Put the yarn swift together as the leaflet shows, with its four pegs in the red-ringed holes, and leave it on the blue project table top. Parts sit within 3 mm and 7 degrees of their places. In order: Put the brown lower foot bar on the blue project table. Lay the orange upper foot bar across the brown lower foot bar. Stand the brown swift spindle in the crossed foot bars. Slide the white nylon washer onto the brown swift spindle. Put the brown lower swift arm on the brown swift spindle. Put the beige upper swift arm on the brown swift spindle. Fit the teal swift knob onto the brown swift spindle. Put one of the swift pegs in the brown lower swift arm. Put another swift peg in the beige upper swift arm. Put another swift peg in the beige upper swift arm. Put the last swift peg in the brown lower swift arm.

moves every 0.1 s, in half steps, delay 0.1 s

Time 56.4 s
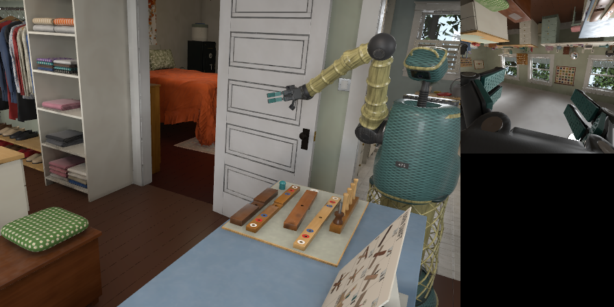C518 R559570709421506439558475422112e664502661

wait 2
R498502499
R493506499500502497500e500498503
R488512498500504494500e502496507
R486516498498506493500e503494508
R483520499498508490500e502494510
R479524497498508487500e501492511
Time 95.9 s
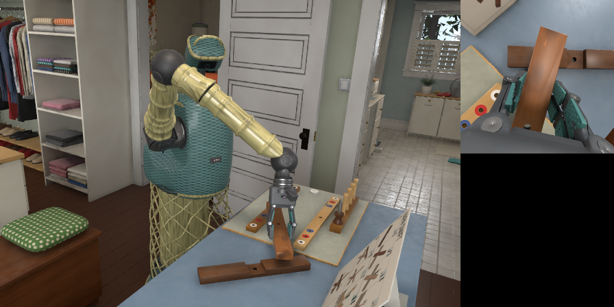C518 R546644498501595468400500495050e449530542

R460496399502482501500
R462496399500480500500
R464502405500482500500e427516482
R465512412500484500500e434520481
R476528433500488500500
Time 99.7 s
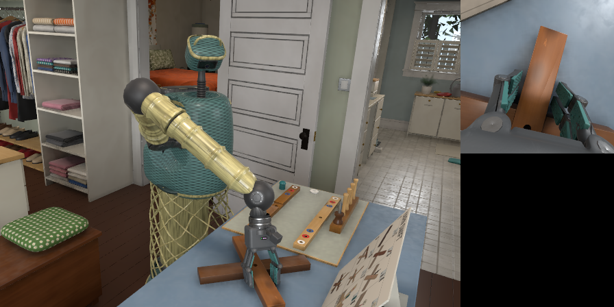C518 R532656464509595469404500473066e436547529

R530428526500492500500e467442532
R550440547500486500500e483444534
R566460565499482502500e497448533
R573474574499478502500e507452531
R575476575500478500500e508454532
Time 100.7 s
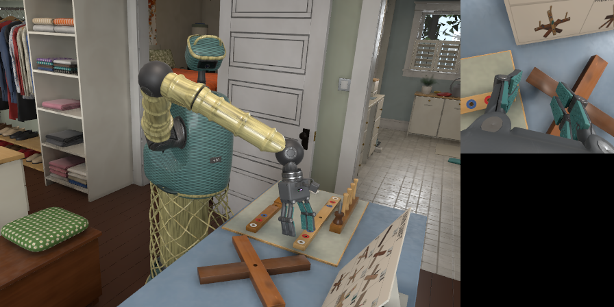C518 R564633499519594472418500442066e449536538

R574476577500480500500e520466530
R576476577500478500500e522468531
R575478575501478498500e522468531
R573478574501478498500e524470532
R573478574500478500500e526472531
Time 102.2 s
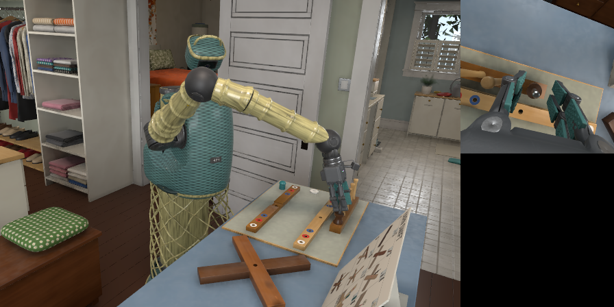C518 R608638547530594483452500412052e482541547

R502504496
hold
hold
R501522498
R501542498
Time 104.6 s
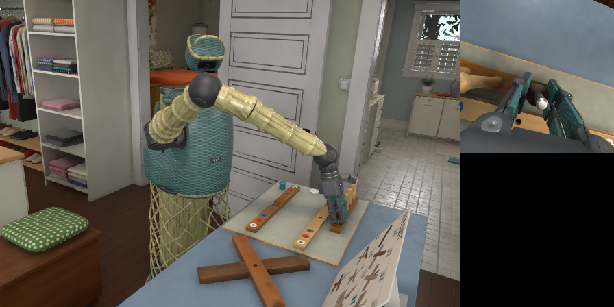C518 R608647547531594483452500412031e484543546

R495428491e453448513
R481418479e438444509
R462424462502500501500
R443452446
R428486433e403468483
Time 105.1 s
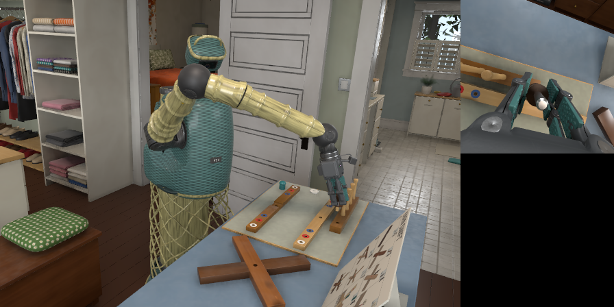C518 R601626541531594483452500412031e470537544

R422506426e399478477
R420512427e400484480
R419514429e401486482
R421516430e402488485
R421516426e402490489
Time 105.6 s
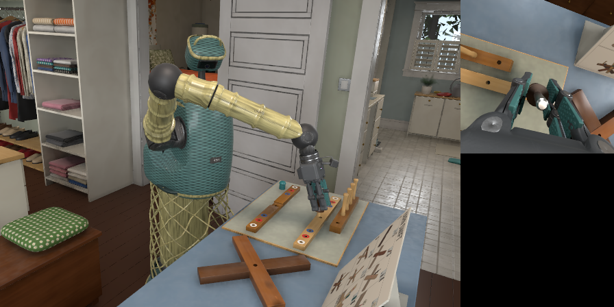C518 R578627522531594483452500412031e447539535

R420516427e402496491
R422514428e402498491
R420514427e403498494
R420516427e402502496
R422516428e405506499
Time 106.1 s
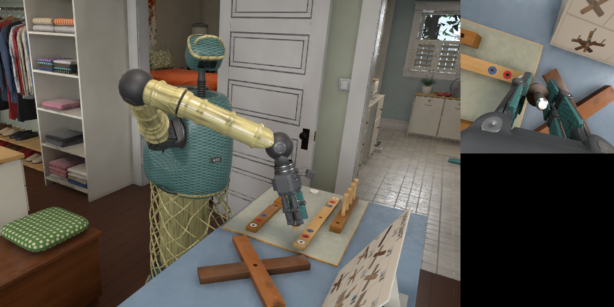C518 R555631502531594484452501412031e426545529

R422516428e406506502
R420516427499500502500e407508504
R423518431e411510506
R429526436e419512507
R453538457e441508506
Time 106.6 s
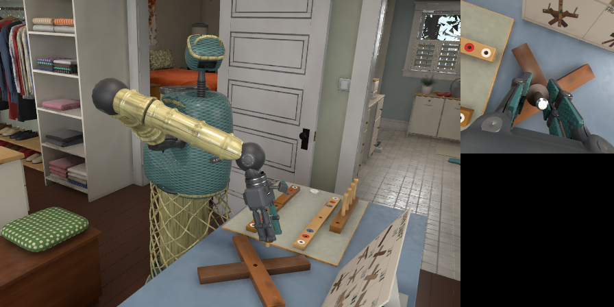C518 R533635483531594483452500412031e408553527

R481548479e464504504
R499538493
R503524499
R503512499
R501508498
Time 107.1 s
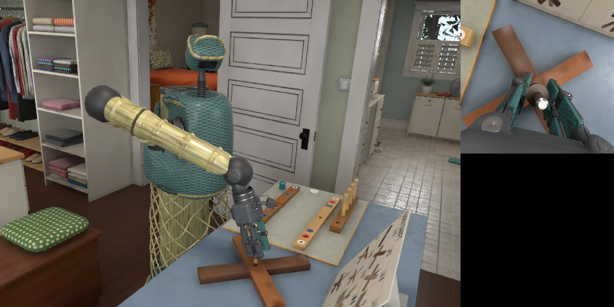C518 R529643479531594483452500412031e407556525

hold
R503504497
hold
hold
hold
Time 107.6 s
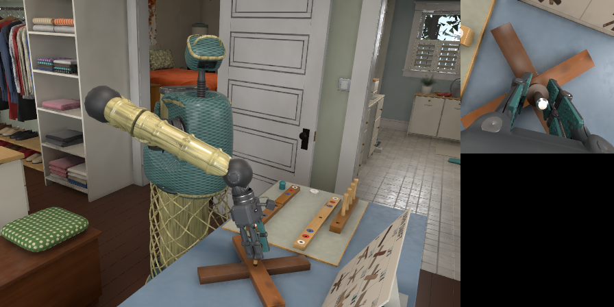C518 R529644479531594483452500412031e407556525

R501502498
R501504498
R501506498
R503510497
R503512497
R503514499
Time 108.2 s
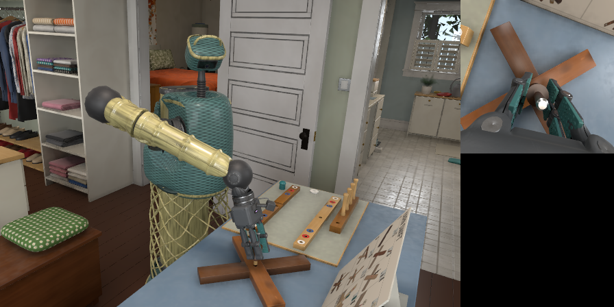C518 R529645479531594483452500412031e407557525

R501512498
R501512498
hold
hold
hold
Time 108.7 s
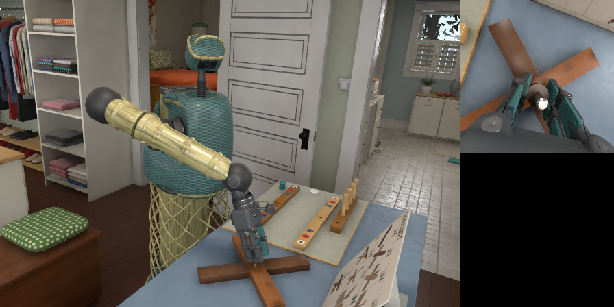C518 R529647479531594483452500412031e407557525

R503520497
R502536496
R502530496
R501512498500500500521e473492508
hold
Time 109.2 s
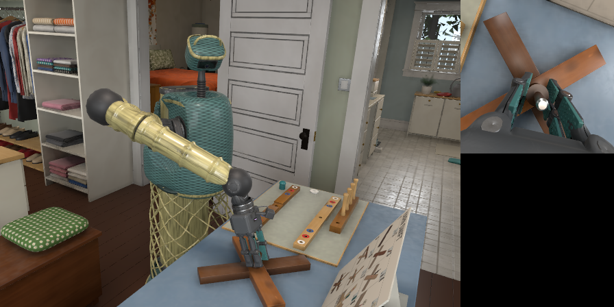C518 R529651479531594483452500412031e408559524

hold
R503506497
hold
hold
R503486497
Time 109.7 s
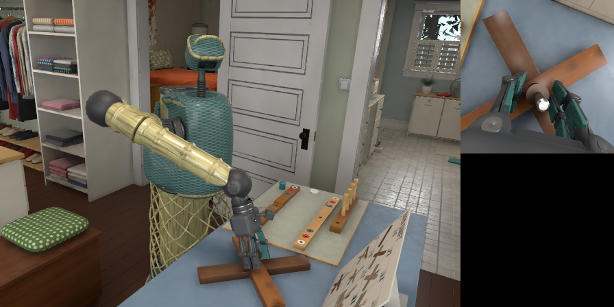C518 R528652479531594483452500412052e408559524

R503464497
R504434500
R505414504e462454529
R510402513e463450532
R516404524e470444535
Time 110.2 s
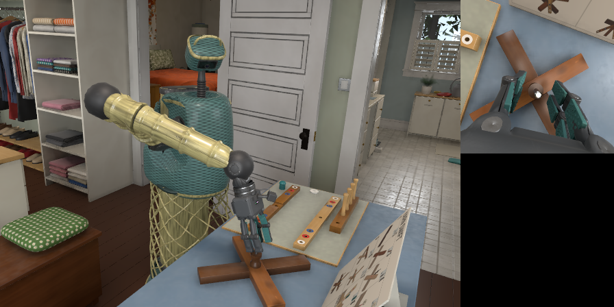C518 R529633480531594483452500412052e406552528

R527412544e480440537
R536428563e487440536
R544454575e496444535
R549478585e506446533
R551502591502502501500e513450531
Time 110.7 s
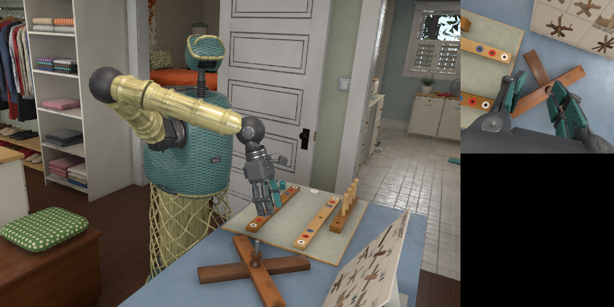C518 R539615499530594483452499412052e410540534

R552514593e518454529
R552520593e523456529
R552520593e529454529
R552522593e533454531
R552522593e538456533
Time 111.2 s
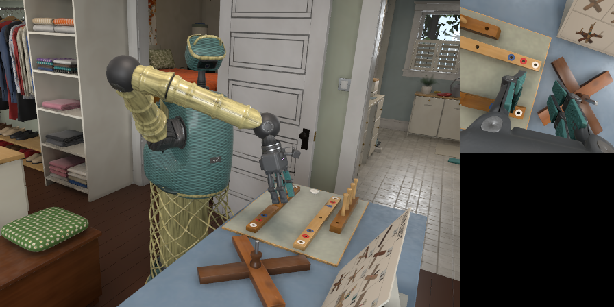C518 R553620525530594483451500413052e424532538

R552522593502500501500e543456537
R550522593502500501504e546454541
R551522591e549454542
R552520593e552456546
R550520593e555458549
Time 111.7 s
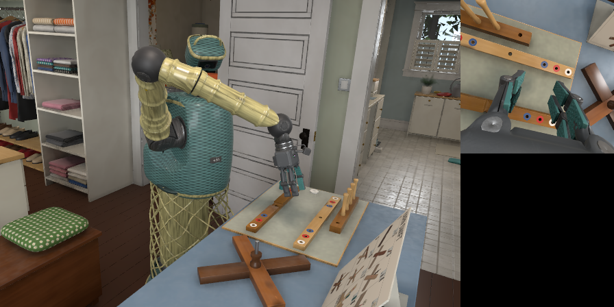C518 R566625552529594483451500413056e443524546

R550520593e558458553
R550522593e559460555
R552522593e562462559
R553520591502502501500e562464563
R552520593e565466568
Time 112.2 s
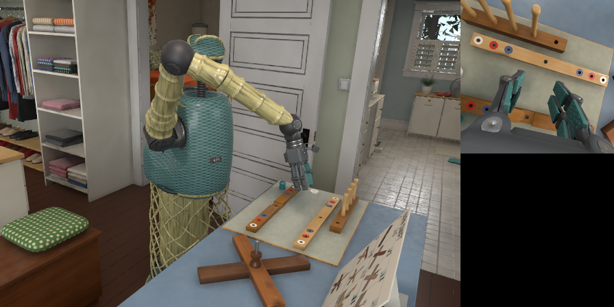C518 R580630578529594483450500413056e465519557

R551522595e564470570
R550522593e561472571
R552522593e562474574
R553520591e562476576
R552520593e558480579
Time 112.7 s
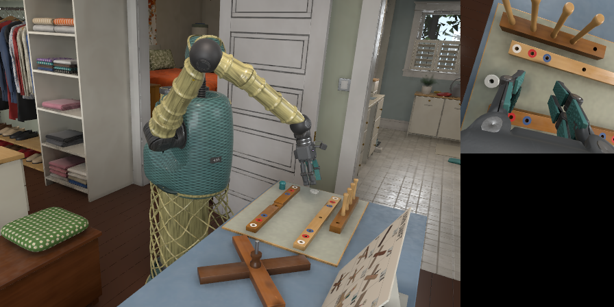C518 R594636604528594483450499413056e487518572

R548524592e557484580
R547530585e556490578
R542536572e550492573
R525542543e533492555
R509540515e515490537
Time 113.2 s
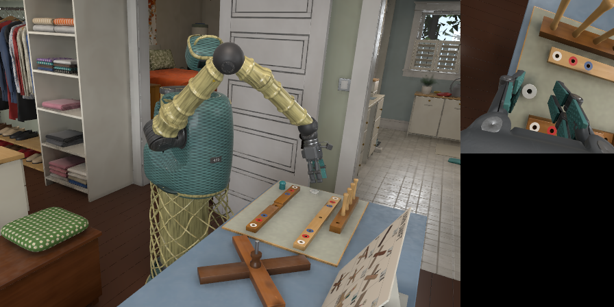C518 R605644625528595483450499414056e504521587

R502526501
hold
hold
R503502499
hold
hold
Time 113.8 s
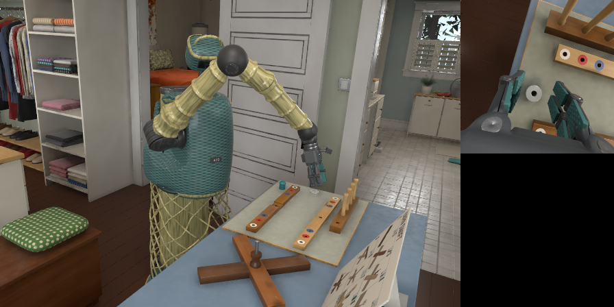C518 R605647626528594484450500413056e506522588

R501516498500502500500
R499532497
R501540498
R503538499e506492526
R501528498
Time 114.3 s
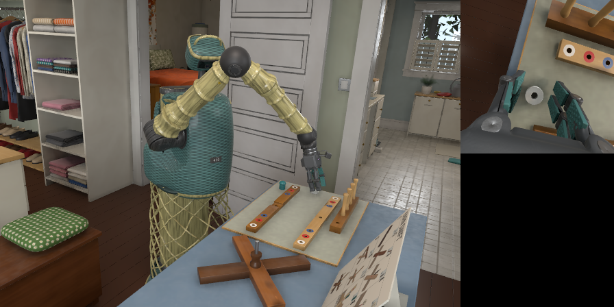C518 R605655626528594483449500414056e509525589

R501514498
hold
hold
R503504499500500500460
R503504499500500500460
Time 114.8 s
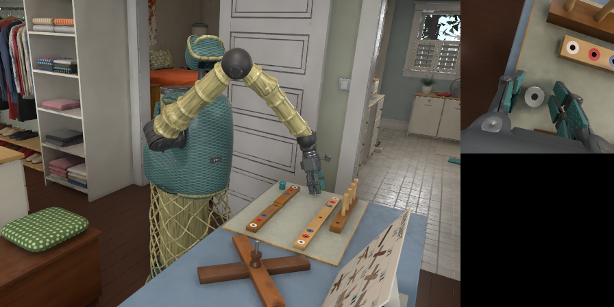C518 R605656626528594483449500414055e510525590

R503502499500500500460
R501502498502500501462
hold
R501502498500500500500
hold
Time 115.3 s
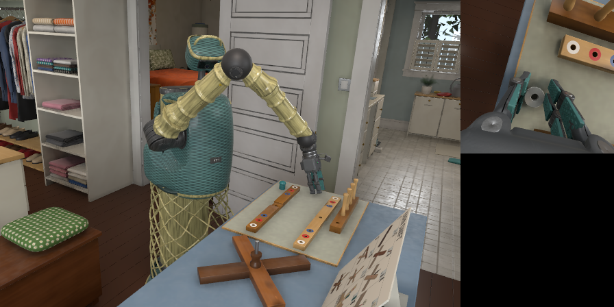C518 R604656626528594484449500414036e510525589

hold
hold
R500486494
R496466488
R483458463500504500500e449458492
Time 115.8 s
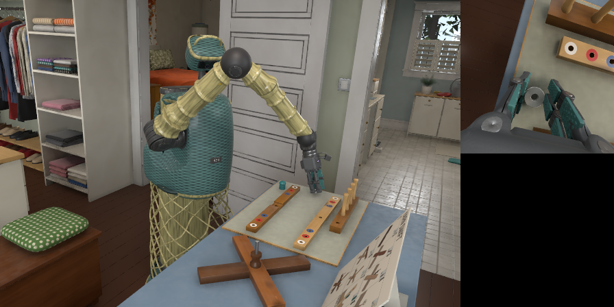C518 R604652625528594483449500414036e507524589

R470460433500506500500e434456477
R461470412502508501500e426458469
R457480406502510501500e424462470
R453486405500510500500e425466473
R453484405499510502500e424466475
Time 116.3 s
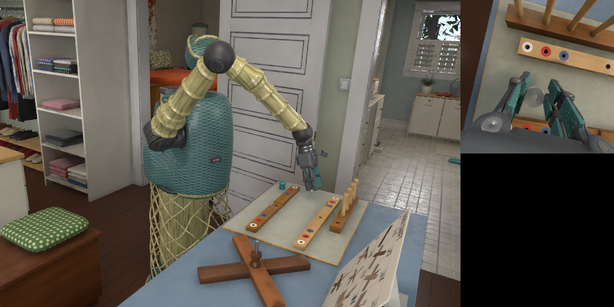C518 R593644602528594482443501418036e490519575

R454484403499510502500e421468476
R456484403499508502500e421472476
R454486403499508502500e421472478
R454484403500510500500e419474481
R456484403500510500500e418476483
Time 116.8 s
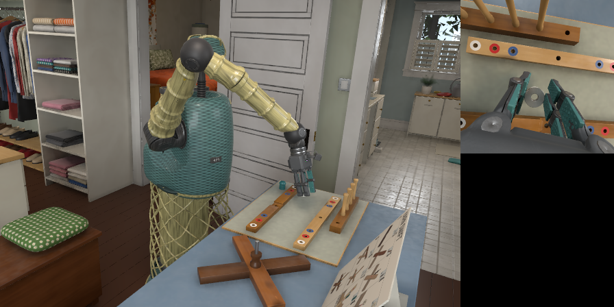C518 R579639576526594479436501423036e471518562

R456484403499510502500e418480483
R456484403499510502500e417482485
R453486405500510500500e418482488
R453484405500508500500e418484489
R455484405499508502500e420488490
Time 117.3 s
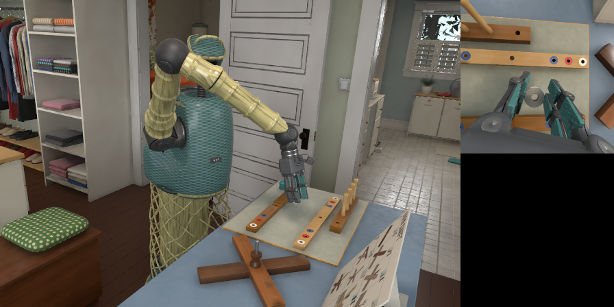C518 R566634549524595478429501429036e453520552

R456486403499510502500e421490493
R455486401497510501500e422490495
R456484403498510499500e424490496
R454484403500510500500e425492497
R453486405499508502500e427494498
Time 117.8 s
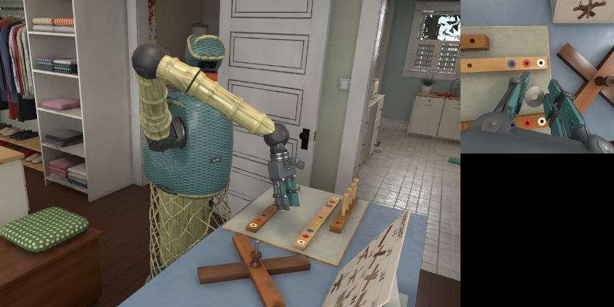C518 R553629523522595475423501436036e436524545

R456486403499508502500e431496499
R454486403499510502500e432498502
R456486403500510500500e434498503
R456484403500510500500e438498502
R454486403497510501500e440498503
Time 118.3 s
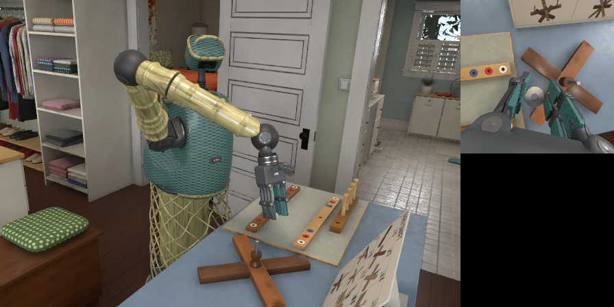C518 R540623496519595474418501443036e424530540

R455494405497508501500e445500503
R461502412500508500500e452502501
R472520436500506500500e464500504
R485536463497504501500e472496505
R495534485497502501500
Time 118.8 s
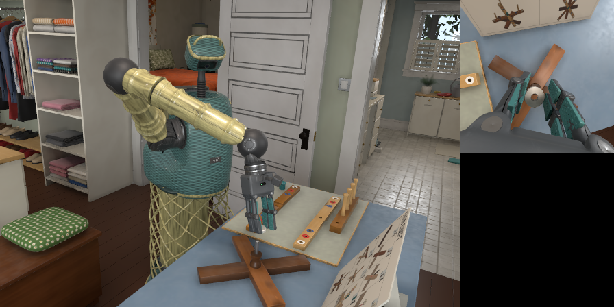C518 R530626477517595472415500448036e419536535

R502520496
R503512499
R503508499
R503506499
hold
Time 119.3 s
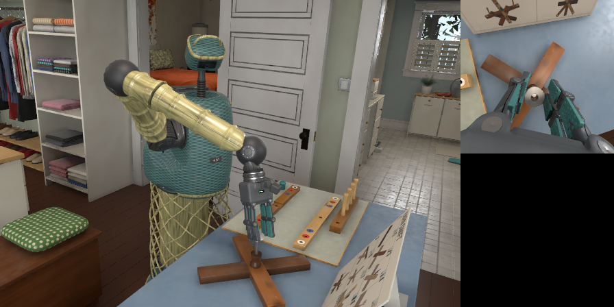C518 R530629477517594472415500448036e420537535

R502504496
hold
hold
R503502499
R503504499
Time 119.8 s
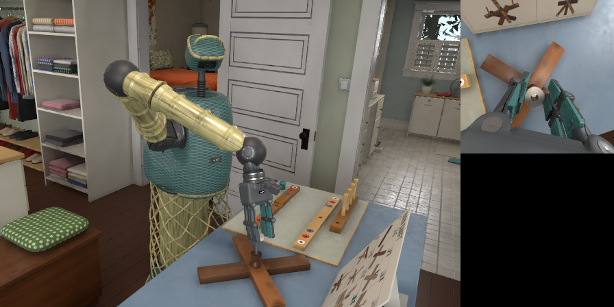C518 R530629477517594472415500448036e420537535

R503508497
R502512496
R502514496
R501514498
R503514499
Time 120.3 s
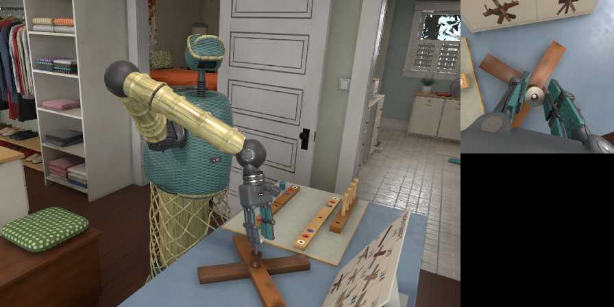C518 R530631477517594472415500448036e420537534

R503512497
R502508496
hold
hold
hold
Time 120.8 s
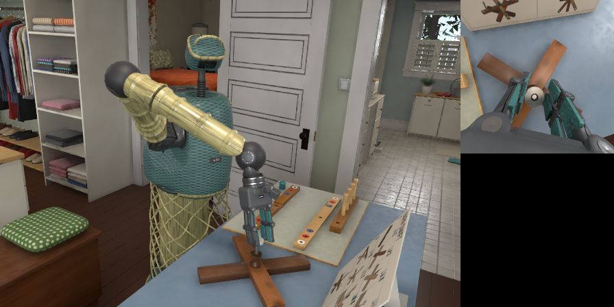C518 R530633476517594472415500448036e420538534

R503522497
R503538497
R502546496e481494505
R501542498e478494506
R501528498
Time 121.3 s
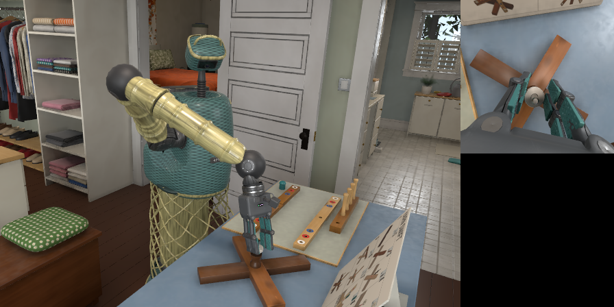C518 R530641476517594472415500448036e422540532

R503514499500500500520
hold
hold
hold
hold
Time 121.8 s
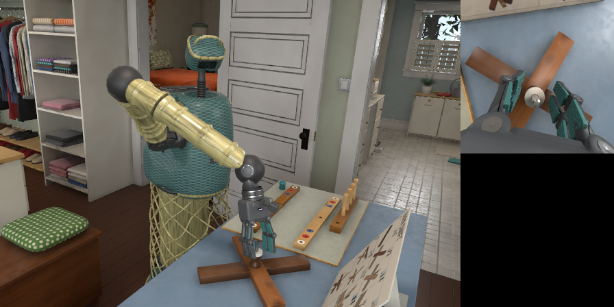C518 R530642476517594472415500448056e422541532

hold
R503486497
R503464499
R503440508500504500500e463454532
R506426522500508500500e463444541
R514436549502516501500e478432552
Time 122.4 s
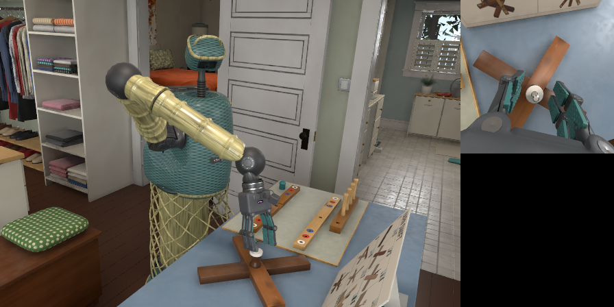C518 R530632478517594471414500450056e420535536

R521458574502524501500e497424559
R524488588501528503500e510422563
R523512596501530503500e522428561
R523522596502530501500
R523522596502530501500
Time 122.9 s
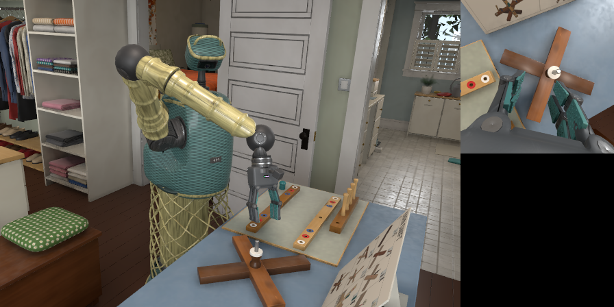C518 R535626501509595469404500472056e431521547

R522522598502530501500e537438567
R524520597502530501500e537442567
R523522596502530501500e540446569
R524522597502530501500e543448572
R524522597503530499500e545452573
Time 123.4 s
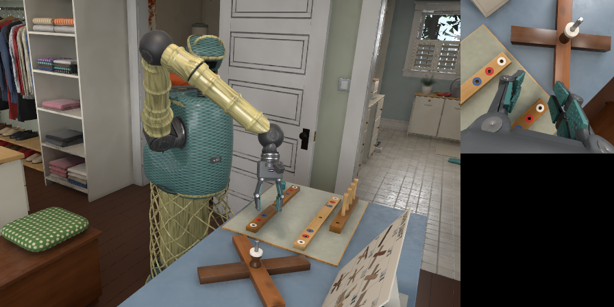C518 R540632528500595468400500501056e448510562

R524522597503530499500e544454575
R523522596502530501500e544458575
R522522598502530501500e546464578
R524522599502530501500e543466579
R523524596503530499500e543470579
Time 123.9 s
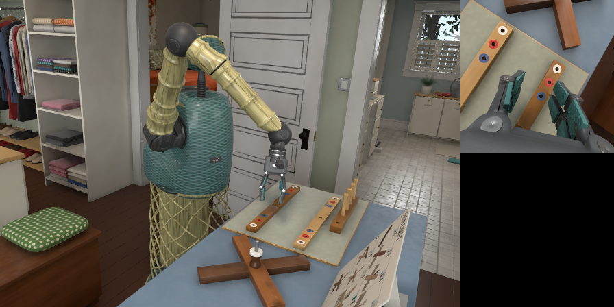C518 R546637556491595470405500530056e467505578

R520530587503528499500e542476572
R517538572502524501500e539484562
R513542542502514501500e527490544
R506540516e513492527
R502526501
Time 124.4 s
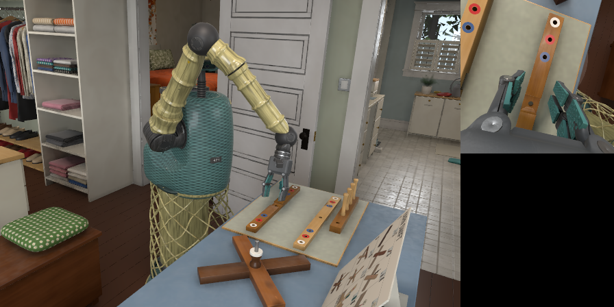C518 R550646575485595473413500549056e481506587

R501512498
R503504499
hold
hold
hold
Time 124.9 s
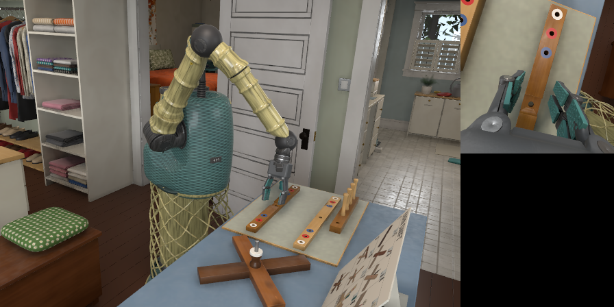C518 R550648575485595473413500549056e482506586

R503516499
R503528499503500499500
R503536499
R501536498
R501524498e500488522
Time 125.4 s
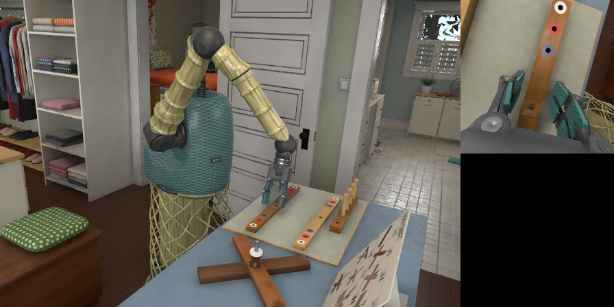C518 R550654575485596474413500549056e486509586

R503512499e490482520
Re486480522
R501504498
R501502498500500500460
R503502499500500500460
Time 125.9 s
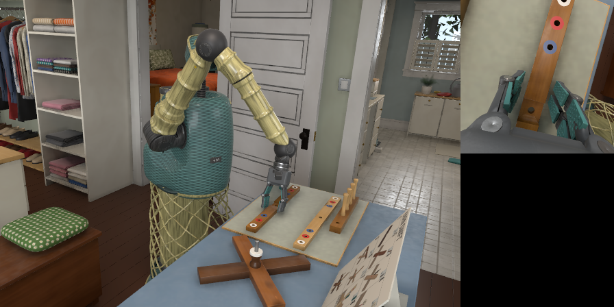C518 R550656575486596474413500549056e486509585

R503504499500500500460
R503504499500500500460
R503504497500500500490
R503504497500500500490
R502504496500500500490
R501504498
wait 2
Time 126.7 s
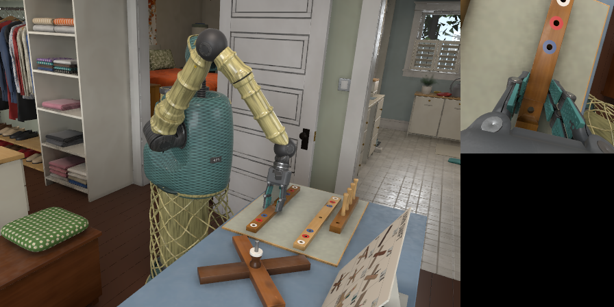C518 R550656575486595474413500549040e486509586

hold
R502484496
R499462491e453464519
R494442467e430460506
R488434441e415462495
R482444419e413470485
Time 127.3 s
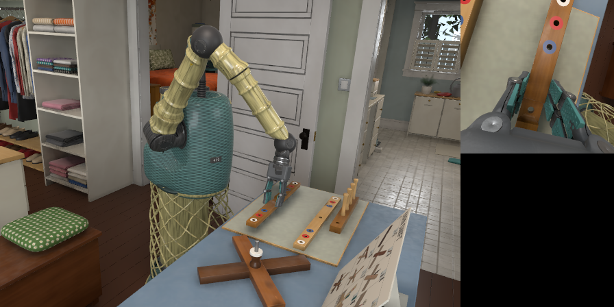C518 R549646570486595474412500548040e476505582

R480458403e421478482
R477468395e427484478
R476474392e432488480
R476478392e434490481
R475480394e438494483
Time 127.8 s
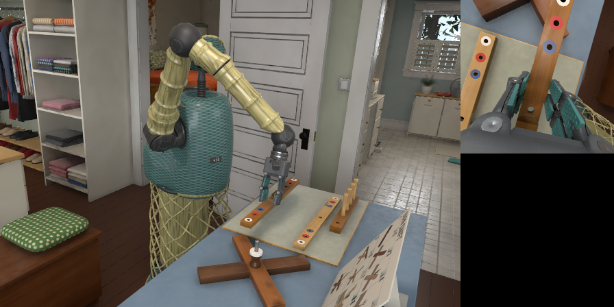C518 R542635543486596474413500548040e460507570

R476480392e440494483
R477480390e442496484
R476480392e443498485
R475480394e445498486
R476480392497500501500e449500487
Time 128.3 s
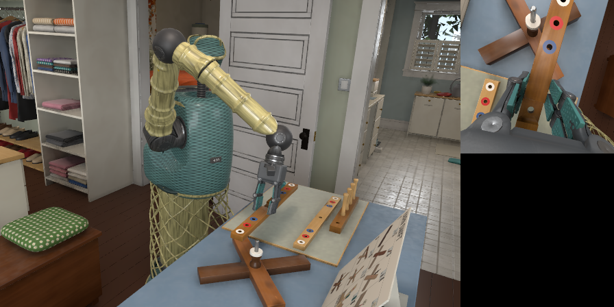C518 R535629514486596474413500549040e450513559

R476478392e452502486
R476480392e453502487
R476480392e457502489
R477486395e462506488
R478496402e466508488
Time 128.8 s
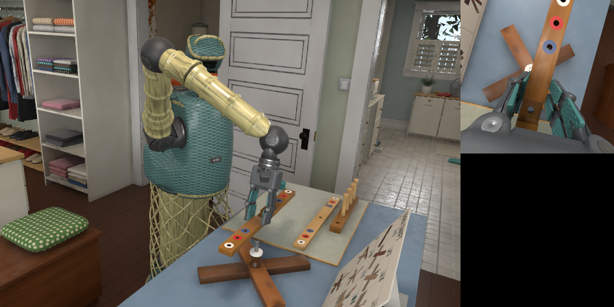C518 R527623484485595474413500548040e444521549

R484516428e475502492
R494534456e481496499
R501532481e482488507
R502520494
R503510499
